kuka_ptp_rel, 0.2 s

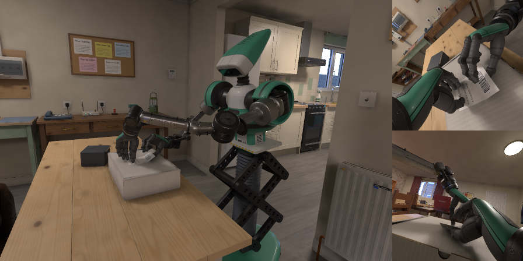R joints 33 42 -56 113 -59 -30 122, 547 -11 909, 66 59 -47, 60 -4 80, 24, tips 15 26 125, 24 65 126, 7 65 125, -10 40 66, -21 40 60. L joints 79 8 -54 47 85 -78 -58, 622 -9 894, 1 -1 -100, -5 100 -1, 28, tips 15 -27 124, 21 -69 125, 4 -70 125, -13 -70 122, -28 -73 109. Torso joints 221. Base. Camera 807 875 1205, -47 -86 -21, -88 48 3

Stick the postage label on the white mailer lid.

R: PTP_REL {A1 -0.40, A2 0.35, A3 0.06, A4 0.58, A5 -0.09, A6 -0.20, A7 -0.05}
R: GRIP(24.5)
L: PTP_REL {A1 -0.06, A2 0.04, A3 0.02, A4 -0.01, A5 0.00, A6 0.03, A7 -0.08}
L: GRIP(31.3)
L: SET_thumb({thumb_x 0.0, thumb_y 1.0, thumb_z 0.2})
L: SET_index({index_x 1.2, index_y -0.2, index_z 0.0})
